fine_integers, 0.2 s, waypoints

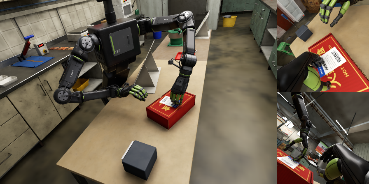R 392 -96 922, 85 30 -43, 40 15 90, 25, tips 15 27 124, 21 67 125, 4 66 125, -13 67 122, -27 69 109. L 495 65 880, -9 19 -98, -14 97 20, 57, tips 15 -10 124, 21 -83 125, 4 -82 126, -12 -83 121, -27 -85 110. Base. Camera 990 -511 1455, -70 44 -56, 61 78 -14
39248,-9615,92237,12874,18252,11512,2489,1522,2664,12401,2059,6665,12539,445,6642,12536,-1282,6726,12185,-2708,6869,10927,49469,6525,87954,2356,-30399,-3079,5739,1485,-1043,12447,2104,-8318,12496,425,-8246,12552,-1237,-8330,12148,-2727,-8501,10973,0,0,0

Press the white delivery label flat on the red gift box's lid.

39300,-9321,92086,12904,18619,11288,2898,1515,2057,12401,2057,7268,12538,446,7301,12539,-1284,7283,12186,-2708,7528,10928,49394,6769,87281,2358,-30269,-3340,6130,1493,-1054,12449,2100,-8324,12493,389,-9065,12794,-1229,-8343,12142,-2717,-8500,10974,9,-4,-3
